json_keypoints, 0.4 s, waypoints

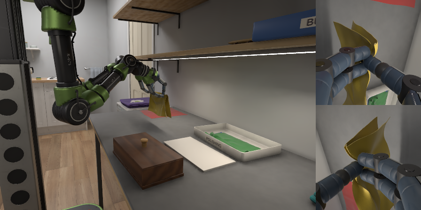R 528 -79 992, 50 -2 -87, -86 4 -50, 0, tips 0 -16 143, 12 -4 143, -12 -4 145. L 548 88 998, 50 -2 -87, 87 -4 50, 0, tips 0 3 144, 12 -6 146, -12 -8 145. Base. Camera 65 -985 1147, 43 88 -20, 90 -44 1
{"right": {"points": [468.1, -76.7, 1095.9, 536.8, -79.8, 997.0, 519.5, -79.0, 987.0], "thumb": [0.0, -15.9, 142.8], "index": [11.5, -3.7, 143.1], "middle": [-11.5, -4.1, 144.6]}, "left": {"points": [487.8, 90.1, 1102.2, 556.2, 87.1, 1003.1, 538.9, 88.0, 993.2], "thumb": [0.0, 2.6, 144.1], "index": [11.5, -6.4, 146.2], "middle": [-11.5, -7.6, 145.4]}, "base": [0.0, 0.0, 0.000]}

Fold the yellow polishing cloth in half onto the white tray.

{"right": {"points": [468.8, -77.2, 1095.5, 537.5, -80.2, 996.6, 520.2, -79.4, 986.6], "thumb": [0.0, 1.2, 134.7], "index": [11.5, -14.9, 136.6], "middle": [-11.5, -18.4, 136.0]}, "left": {"points": [488.5, 89.7, 1101.9, 556.9, 86.7, 1002.8, 539.6, 87.6, 992.8], "thumb": [0.0, -18.9, 130.6], "index": [11.5, 12.6, 136.6], "middle": [-11.5, 8.9, 137.2]}, "base": [22.5, -124.5, 0.003]}
